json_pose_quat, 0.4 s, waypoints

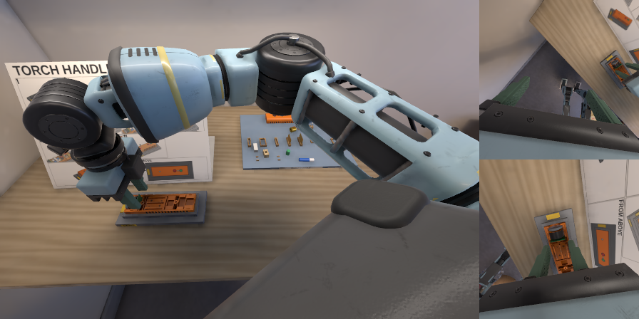R 512 26 68, 0 0 -100, 84 -54 0, 35. L 469 289 265, 0 0 -100, 0 -100 0, 110. Base. Head -34 48. Camera 219 -44 411, 55 -38 -74, -56 -83 0
{"right": {"position": [0.512, 0.026, 0.068], "rotation": [0.002, 0.877, 0.481, 0.001], "gripper": 0.035}, "left": {"position": [0.469, 0.289, 0.265], "rotation": [0.000, 1.000, 0.000, 0.000], "gripper": 0.110}, "base": [0.000, 0.000, 0.000], "head": [-0.599, 0.840]}

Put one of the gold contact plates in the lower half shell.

{"right": {"position": [0.474, -0.100, 0.085], "rotation": [0.002, 0.877, 0.481, 0.002], "gripper": 0.044}}
